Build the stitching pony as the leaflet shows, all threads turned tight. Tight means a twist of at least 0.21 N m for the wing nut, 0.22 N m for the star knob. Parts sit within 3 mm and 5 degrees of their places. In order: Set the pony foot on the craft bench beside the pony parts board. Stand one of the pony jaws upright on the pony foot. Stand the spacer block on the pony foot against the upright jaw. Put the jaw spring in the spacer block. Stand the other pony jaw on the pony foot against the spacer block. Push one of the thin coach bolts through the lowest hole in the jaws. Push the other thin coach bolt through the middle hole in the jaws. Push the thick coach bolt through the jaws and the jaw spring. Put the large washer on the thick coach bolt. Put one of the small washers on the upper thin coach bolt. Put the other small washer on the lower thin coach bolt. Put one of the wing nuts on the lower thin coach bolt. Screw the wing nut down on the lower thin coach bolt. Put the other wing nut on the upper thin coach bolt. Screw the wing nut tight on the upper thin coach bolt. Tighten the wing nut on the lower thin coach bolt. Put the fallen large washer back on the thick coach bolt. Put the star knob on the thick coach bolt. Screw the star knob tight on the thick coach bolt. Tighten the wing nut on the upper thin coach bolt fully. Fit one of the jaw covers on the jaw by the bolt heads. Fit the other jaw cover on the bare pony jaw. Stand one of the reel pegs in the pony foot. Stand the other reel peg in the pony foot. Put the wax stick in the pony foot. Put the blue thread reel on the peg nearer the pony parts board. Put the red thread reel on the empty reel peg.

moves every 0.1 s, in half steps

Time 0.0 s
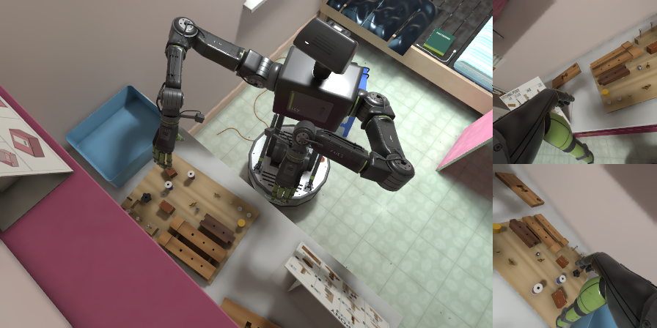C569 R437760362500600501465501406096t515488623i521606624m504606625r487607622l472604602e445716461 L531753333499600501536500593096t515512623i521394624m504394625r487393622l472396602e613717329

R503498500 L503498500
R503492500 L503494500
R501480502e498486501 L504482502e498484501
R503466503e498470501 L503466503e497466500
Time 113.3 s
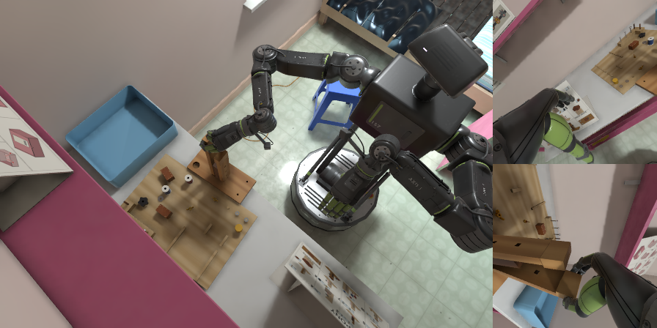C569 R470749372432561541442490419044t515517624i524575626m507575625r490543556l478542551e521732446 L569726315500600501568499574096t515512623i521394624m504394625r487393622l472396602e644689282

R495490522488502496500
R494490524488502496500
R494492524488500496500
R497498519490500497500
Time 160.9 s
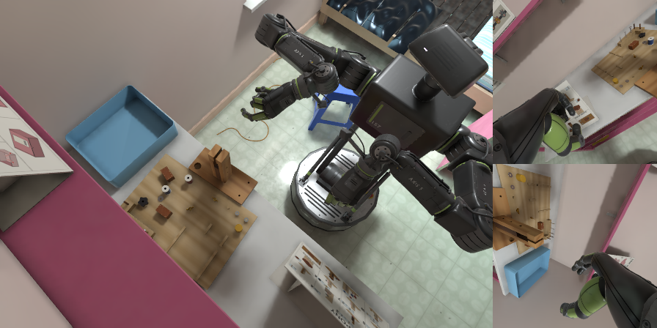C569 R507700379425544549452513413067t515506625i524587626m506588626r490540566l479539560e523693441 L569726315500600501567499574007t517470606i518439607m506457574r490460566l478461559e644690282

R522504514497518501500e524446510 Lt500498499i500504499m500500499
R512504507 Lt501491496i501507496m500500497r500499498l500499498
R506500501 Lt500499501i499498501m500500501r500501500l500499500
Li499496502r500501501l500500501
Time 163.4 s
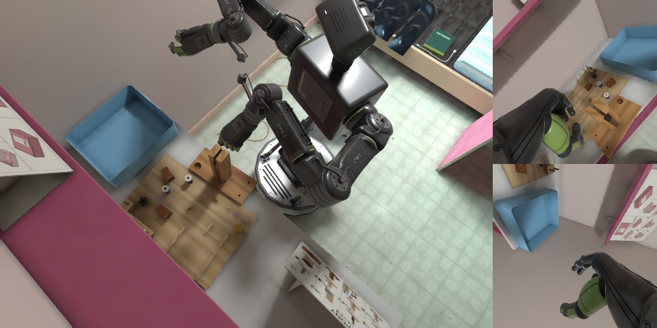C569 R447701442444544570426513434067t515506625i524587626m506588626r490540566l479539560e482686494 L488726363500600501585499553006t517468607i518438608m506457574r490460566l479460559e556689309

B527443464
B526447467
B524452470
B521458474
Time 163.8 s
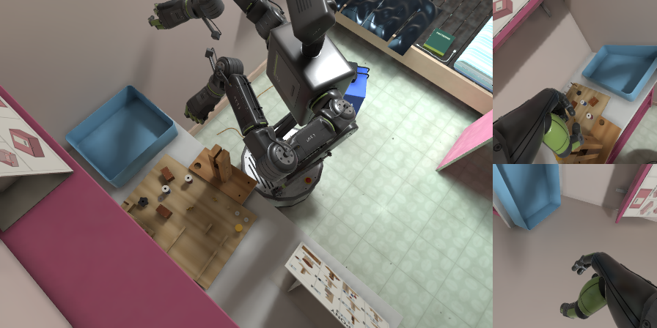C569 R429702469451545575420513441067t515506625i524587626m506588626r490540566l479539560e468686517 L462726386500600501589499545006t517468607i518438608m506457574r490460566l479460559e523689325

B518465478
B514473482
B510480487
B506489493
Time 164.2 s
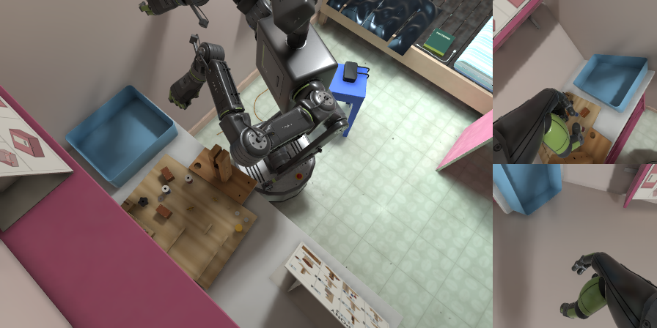C569 R421701482455545577417513445067t515506625i524587626m506588626r490540566l479539560e462686531 L450726398500600501592499540006t517468607i518438608m506457574r490460566l479460559e506689336

hold
hold
L522480479504504504500 B500500500
L537464465506508506500
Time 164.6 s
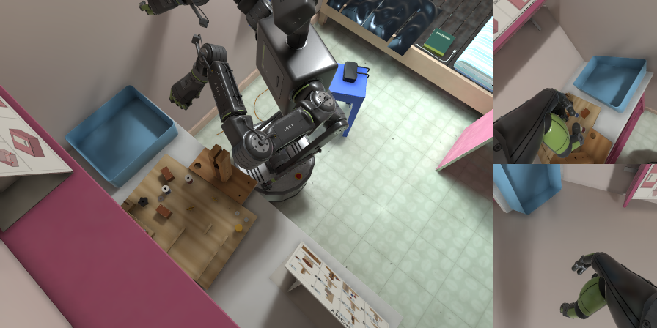C569 R422701482455544578417513445067t515506625i524587626m506588626r490540566l479539560e461686532 L453723395498600503592501538006t517468607i518438608m506457574r490460566l479460559e507689335

L548450451509510509500
L554444442511514509500
L553442428513518511500
L542452419513522513500
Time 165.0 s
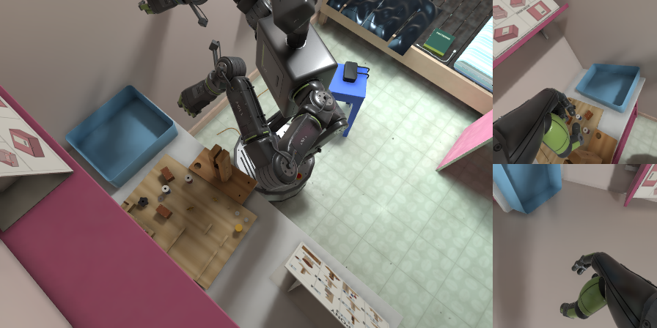C569 R421701483455544578417513445067t515506625i524587626m506588626r490540566l479539560e461686532 L462712382491599512596505528006t517468607i518438608m506457574r490460566l479460559e523692320

L514476417513528513500
L486500421511532511500
L459526427507530509500l500501500
L444544436501526508500
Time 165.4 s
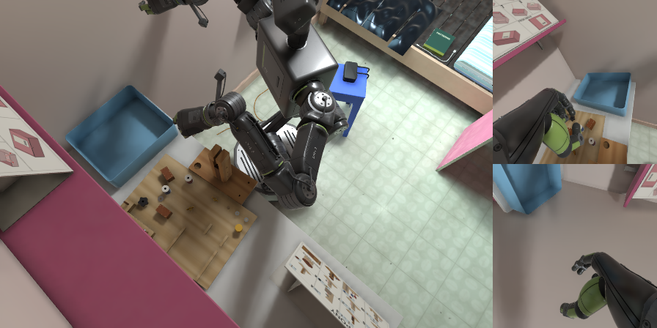C569 R421701482455544578417513445067t515506625i524587626m506588626r490540566l479539560e461686532 L457714365487597521599512506006t517468607i518438608m506457574r490460566l478461559e537705310

L438556443498524506500e509544491
L438560445496522504500
L440560448492520503500
L442562448490518503500
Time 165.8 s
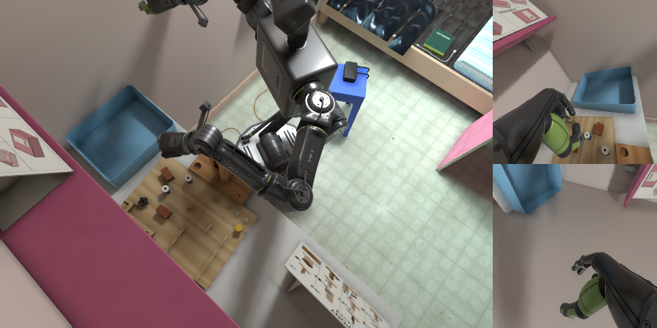C569 R421701482455544578417513445067t515506625i524587626m506588626r490540566l479539560e461686532 L443727353488597519598514490006t517468607i518438608m506457574r490460566l478461559e537714309

L444562446490516503500
L446562444488514503500
L448562442486514503500
L450562440484514503500
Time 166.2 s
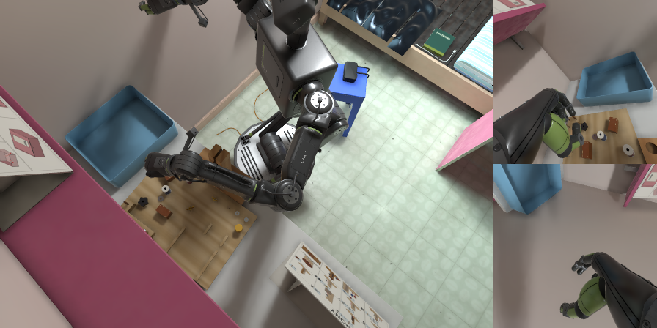C569 R421701482455544578417513445067t515506625i524587626m506588626r490540566l479539560e461686532 L431741340488599512596514478006t517468607i518438608m506457574r490460566l478461559e531720311

L452562438482514505500
L454562437480514505500e473516514
L459560435477514506500
L461556431475512506500
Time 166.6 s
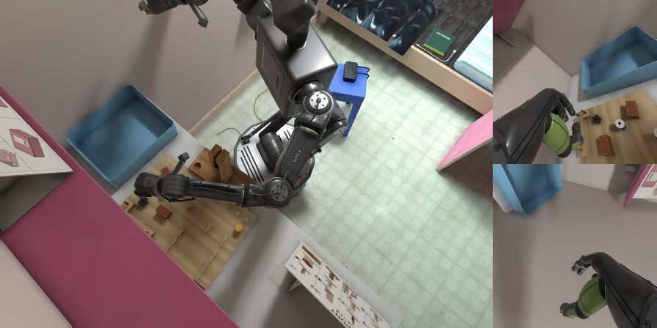C569 R421701482455544578417513445067t515506625i524587626m506588626r490540566l479539560e461686532 L420755325485599498593513466006t517468607i518438608m506457574r490460566l478461559e524724314

L463558431475512506500
L465558431473512508500
L469558432469512510500
L473556432467512512500
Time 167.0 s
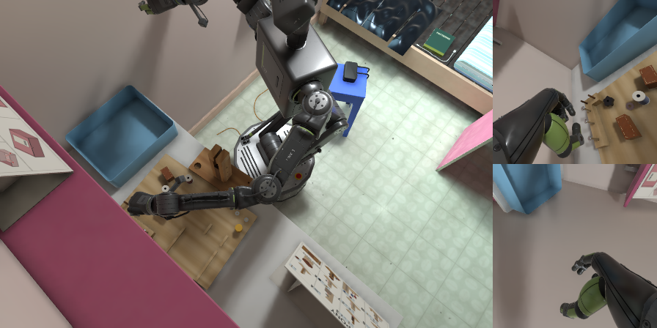C569 R421701482455544578417513445067t515506625i524587626m506588626r490540566l479539560e461686532 L412769309479596480589510455006t517468607i518438608m506457574r490460566l478461559e517729319

L478552438467512514500
L482548447467512514500
L485546455467512516500
L487542463467512516500
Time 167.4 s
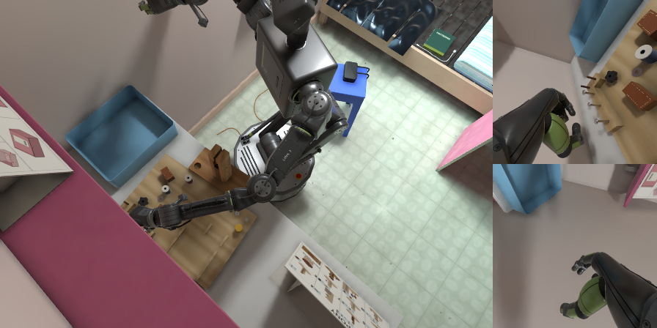C569 R421701482455544578417513445067t515506625i524587626m506588626r490540566l479539560e461686532 L408780297467586461584507446006t517468607i518438608m506457574r490460566l478461559e515735322

L490538473467510516500
L493536481469510518500
L497536492469510518500
L498534500469508518500e518528497
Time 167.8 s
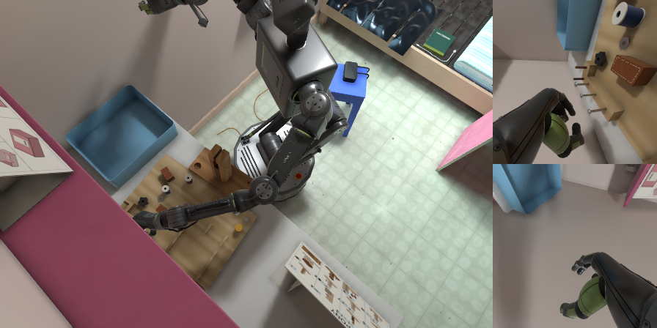C569 R421701482455544578417513445067t515506625i524587626m506588626r490540566l479539560e461686532 L405788293454569445579503438006t517468607i518438608m506457574r490460566l478461559e517743323

L499532510471508518500
L501528516473510518500
L503524520477508516500
L503516516483506513500
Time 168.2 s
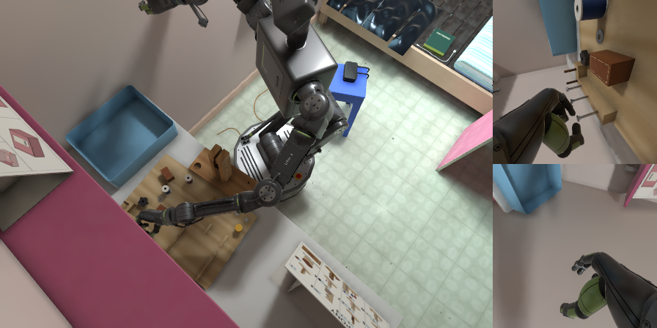C569 R421701482455544578417513445067t515506625i524587626m506588626r490540566l479539560e461686532 L404793295443551436575501434006t517468607i518438608m506457574r490460566l478461559e521748322

L501506510489504507500
hold
hold
L504498502
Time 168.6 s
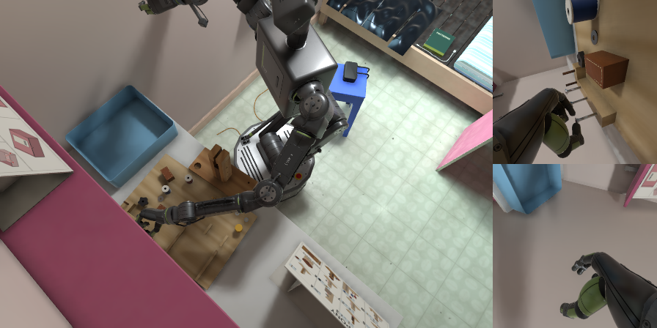C569 R421701482455544578417513445067t515506625i524587626m506588626r490540566l479539560e461686532 L404794296441548435574500433006t517468607i518438608m506457574r490460566l478461559e522750322

hold
hold
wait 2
L502496502
L500496504
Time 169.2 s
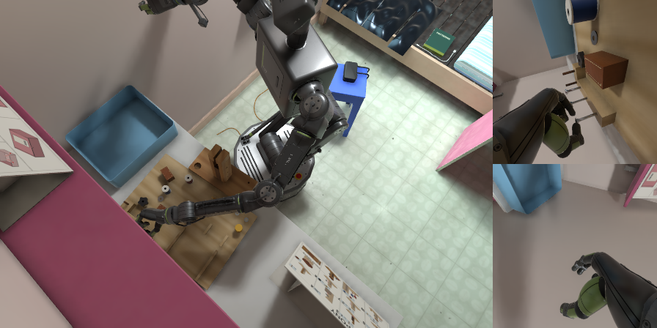C569 R421701482455544578417513445067t515506625i524587626m506588626r490540566l479539560e461686532 L404794296441548435574500433006t517468607i518438608m506457574r490460566l478461559e522750322

hold
hold
hold
L508510501498498502500
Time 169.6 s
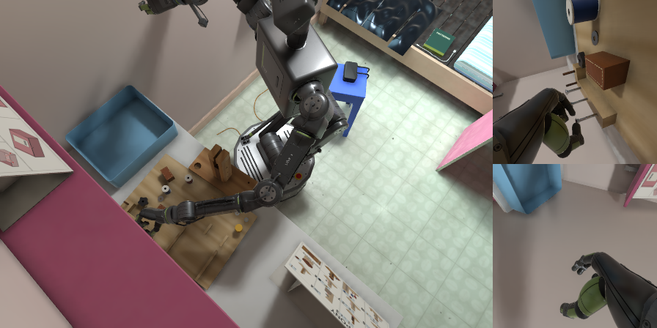C569 R421701482455544578417513445067t515506625i524587626m506588626r490540566l479539560e461686532 L404794296441548435574500433006t517468607i518438608m506457574r490460566l478461559e522750323

L510524499496496504500
L508526499
L504520500
L502516502
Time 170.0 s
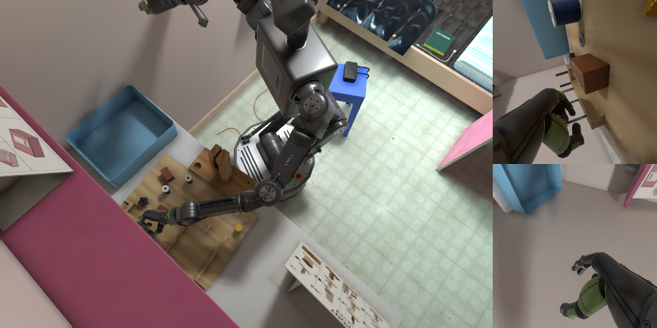C569 R421701482455544578417513445067t515506625i524587626m506588626r490540566l479539560e461686532 L405800296442546433575500434006t517468607i518438608m506457574r490460566l478461559e522754324

L504516502
L504508500
hold
hold
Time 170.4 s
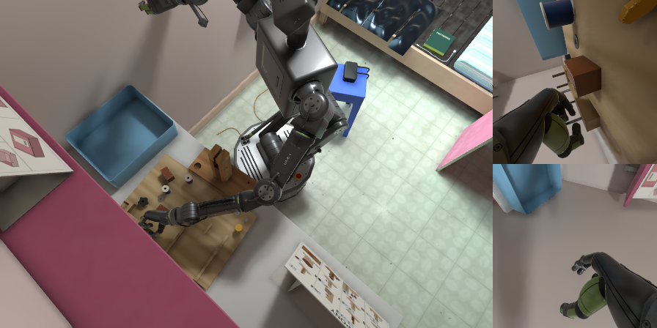C569 R421701482455544578417513445067t515506625i524587626m506588626r490540566l479539560e461686532 L405802296442546433575500434006t517468607i518438608m506457574r490460566l478461559e522753325

Lt500495500i501505500
hold
Li501505500
Li500505500
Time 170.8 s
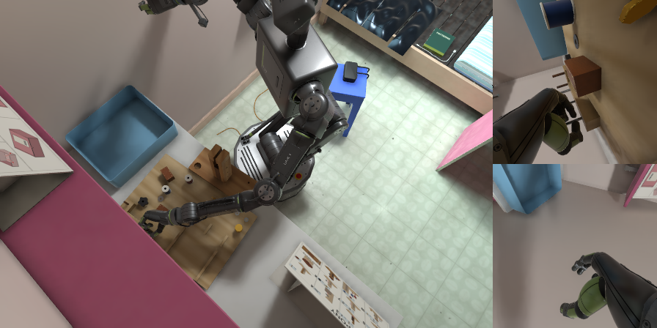C569 R421701482455544578417513445067t515506625i524587626m506588626r490540566l479539560e461686532 L405802296442546433575500434000t517464607i519443608m506457574r490460566l478461559e522753325

Li500505500
Lt500499500i500505500
Lt500501499i500502499r500499499
Lt501497498i501504498m500500497r500500497l501499498
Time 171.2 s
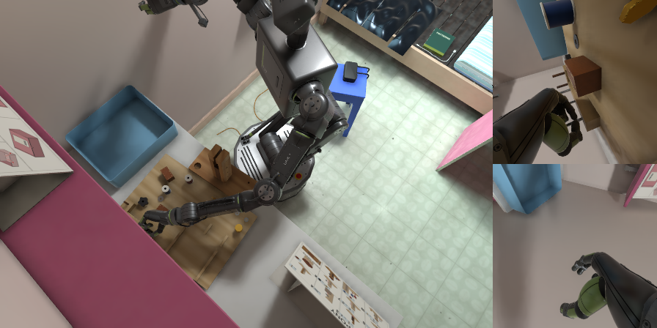C569 R421701482455544578417513445067t515506625i524587626m506588626r490540566l479539560e461686532 L405802296442546433575500434000t517464606i519447608m507457574r490460566l478461559e522753325

L502494502i501504497
L502484502m500500497r500500497l501499497
L502472502t500496498i501504498m500500497r500500497
L504468500m500500497r500500497l500500498
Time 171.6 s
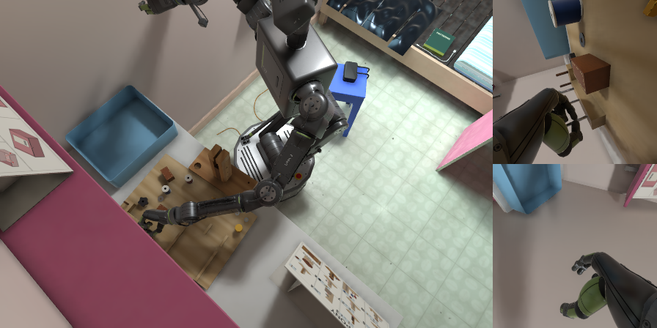C569 R421701482455544578417513445067t515506625i524587626m506588626r490540566l479539560e461686532 L405798296442546433575500434000t518464606i520448608m507457570r490460562l479460556e523754324

L504466502m500500497r500500497l500500498
L502464502m500500497r500500497l500500498
L502462502
L502458500m500499497r500499498l500499498
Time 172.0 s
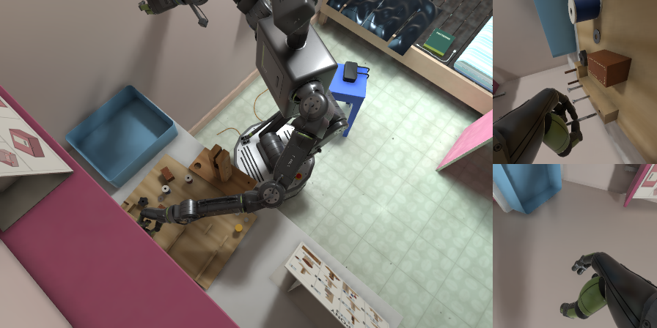C569 R421701482455544578417513445067t515506625i524587626m506588626r490540566l479539560e461686532 L405791296442546433575500434000t518463606i520448608m507457566r491460559l479460554e524753323

L502460502
L502474502
Lr499499499
hold
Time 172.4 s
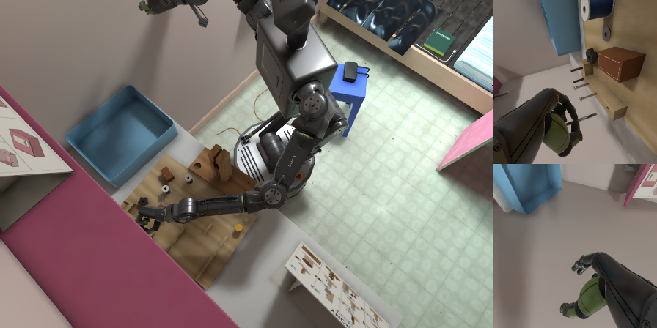C569 R421701482455544578417513445067t515506625i524587626m506588626r490540566l479539560e461686532 L405787296442546433575500434000t518463606i520448608m507456564r490459558l479459553e525751321

hold
R522496500504504504500e514470497 L513484509510496501500
R538496503509506511500e530446494 L531468516520490501500
R543492515511508513500e538448501 L553450522526486502500r500499500
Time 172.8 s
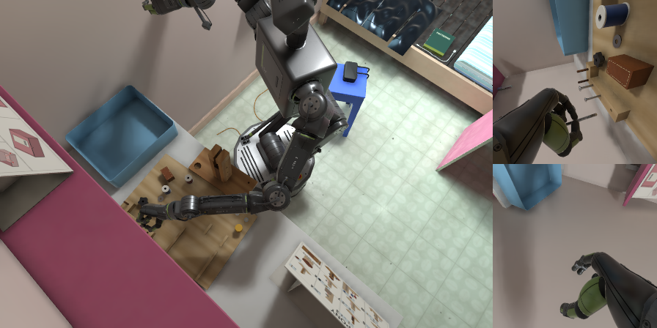C569 R426701483455539581415511448067t515506625i524587626m506588626r490540566l479539560e465681532 L410783298445553435578507438000t518463606i520448608m507456564r490459558l478459552e529753320

R532488524507506509500e537466509 L566436527530486502500t501498499i500502498m500500501r500499501
R501478512498500498500e523484510 L570430529532484502500m500500502l500500501
R472470494491494489500e508498507 L566436529532484502500m500500503r500500502l500500502
R463470487491492489500e500500498 L549454522528488502500t500498499i500503498
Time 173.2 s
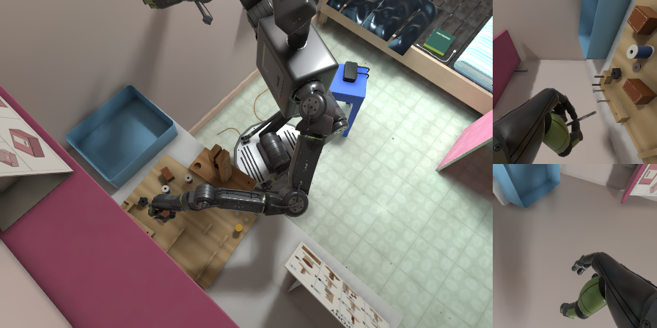C569 R425696484456541580416512447067t515506625i524587626m506588626r490540566l479539560e470676533 L424769304450565443584521451000t518463606i519448608m507456567r490458559l478459554e541753316

R469474486492494493500 L531470514522492502500t500497499m500500501
R485484491 L516484507512494499500i500504498m500500499r500500499l501500499
hold
L502498502500500500500
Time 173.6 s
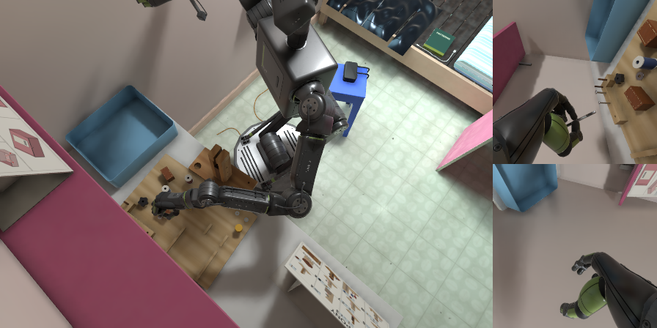C569 R421694482455544578417512445067t515506625i524587626m506588626r490540566l479539560e470676533 L427767305452570447586525455000t518464606i519448608m507456566r490458559l479459553e544753315

R502498502500500500500 Lm500500499
R502498502
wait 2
R502500502
hold
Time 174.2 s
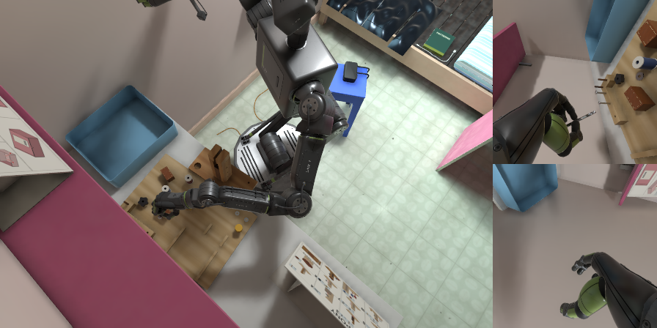C569 R421694482455544578417512445067t515506625i524587626m506588626r490540566l479539560e470676533 L427767305452570447586525455000t518464606i519448608m507456566r490458559l479459553e545753315

hold
hold
Re506496502
Re514486503
Re520480501
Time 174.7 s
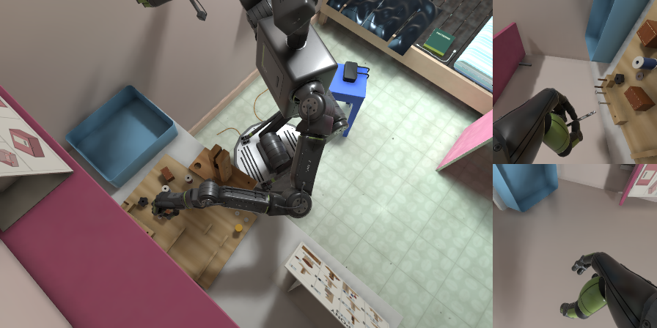C569 R421694483455544578417513445067t515506625i524587626m506588626r490540566l479539560e471675533 L427767305452570447586525455000t518464606i519448608m507456566r490458559l479459553e544753315

L502498500
Re508492501
R502498502
hold
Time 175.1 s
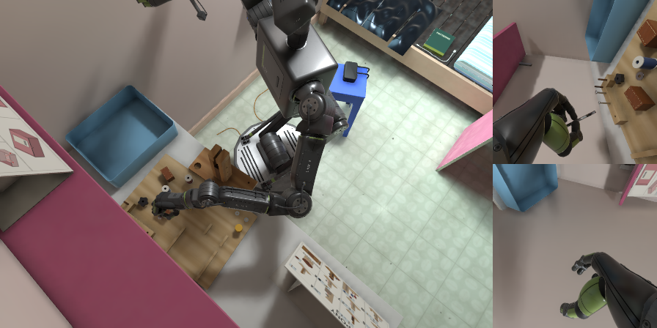C569 R421694483455544578417512445067t515506625i524587626m506588626r490540566l479539560e473672533 L427767305452570447586525455000t518464606i519448608m507456566r490458559l479459553e544753315

hold
hold
B499500505
B496500517
B492499533
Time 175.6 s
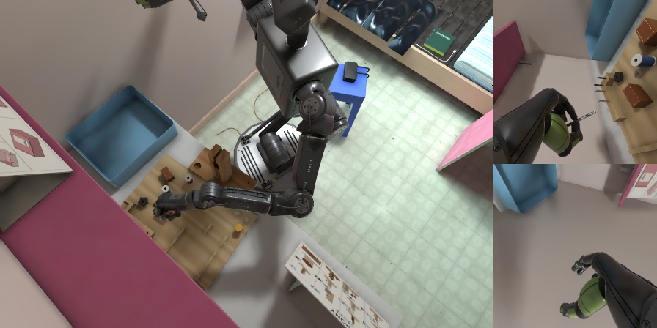C569 R421694480454544577418513444067t515506625i524587626m506588626r490540566l479539560e472672532 L430768303453570446587524457000t518464606i519448608m507456566r490458559l479459553e548753315

B488499547
B485498559
B483498566
B483498570
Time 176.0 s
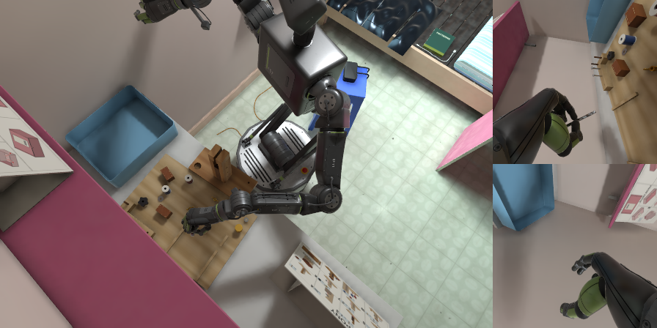C569 R421694462442544568429512431067t515506625i524587626m506588626r490540566l479539560e463672521 L460767288463570438593525472000t518464607i519448608m507456566r490458559l479459553e574753320

B484498568
B485498563
B487498553
B490499540
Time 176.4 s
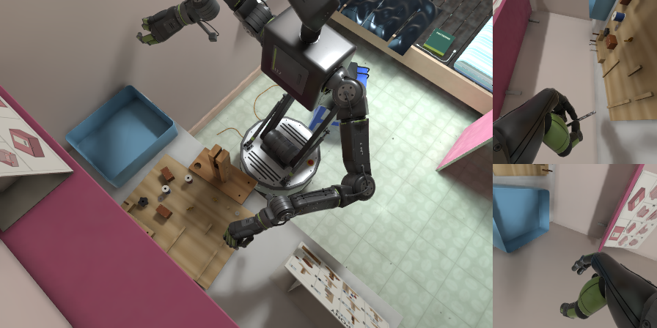C569 R425694441430544556443512419067t515506625i524587626m506588626r490540566l479539560e454672507 L495767278475570433596525490000t518464607i519448608m507456566r490458559l479459553e601753331

B494500524
B497500509
hold
hold
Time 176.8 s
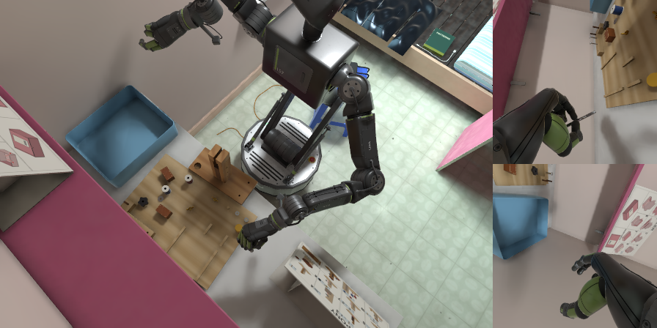C569 R426694437427544553447512416067t515506625i524587626m506588626r490540566l479539560e453672504 L504767277478570432597525494000t518464607i519448608m507456566r490458559l479459553e607753334

hold
R503498504
hold
hold
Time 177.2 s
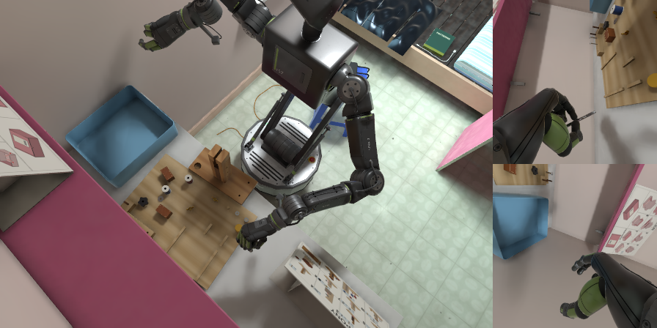C569 R426694437428544553447512416067t515506625i524587626m506588626r490540566l479539560e453672504 L504767277478570432597525494000t518464607i519448608m507456566r490458559l479459553e607753334

hold
R508496498496502491500 L498492512509496500500
R516496495490504481500 L494484524517490502500
R521502491486504475500 L492480536523486503500
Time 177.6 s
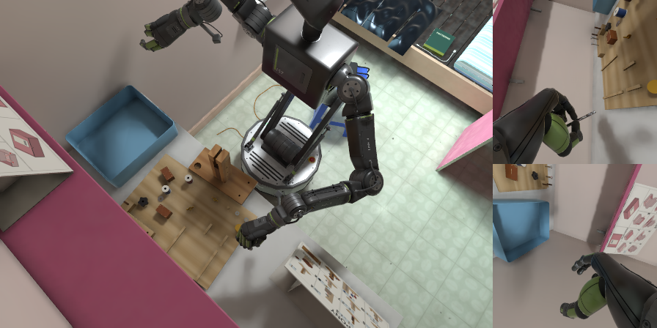C569 R428694436432551552446513417067t515506625i524587626m506588626r490540566l479539560e453672503 L503766279480574435597525499000t518464607i519448608m507456566r490458559l479459553e606753334

R523512487485504469500 L491482550528484503500t500496498r500500499
R520524484481502467500 L491488559529484504500
R518536480480500469500 L488496564530484507500
R516554475480498469500e485522503 L491502568530482507500
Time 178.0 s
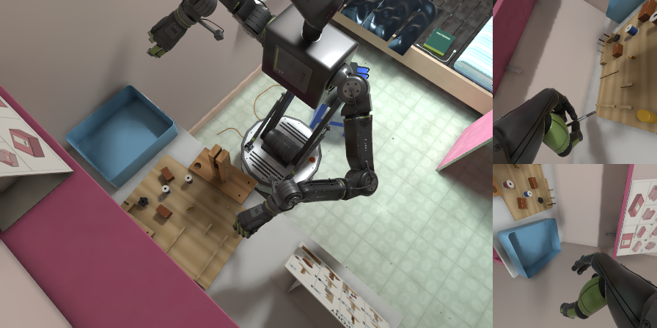C569 R433700432447571545448514416067t515506625i524587626m506588626r490540566l479539560e451674502 L501765292483585451595528516000t518464606i519448608m507456566r490458558l479459553e602755334

R514566469479496471500e481530506 L489506571528482508500
R513580466477494472500e477540508 L491512572528482508500
R511588463477494476500 L490520574528482508500
R508590459476492481500 L490524574527480510500
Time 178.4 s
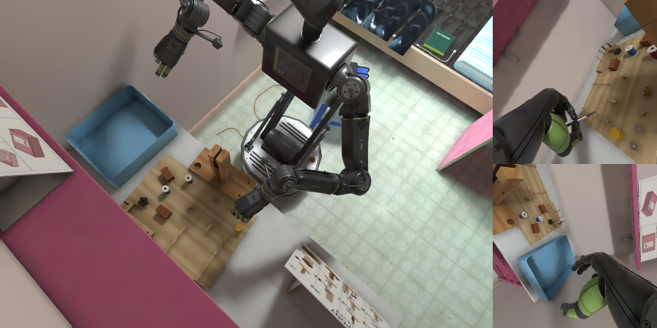C569 R436718424462587531453511412067t515506625i524587626m506588626r490540566l479539560e447682503 L499768308484593467590528534000t518464606i519448608m507456566r490458558l479459553e598760337

R505592457477492483500 L488530573527480510500m500500499r500499499l500500499
R503592456475492487500 L490536570527480510500
R501592455476492489500e481542501 L491542568527480510500
R501590455475492491500e484540496 L493546564526478511500
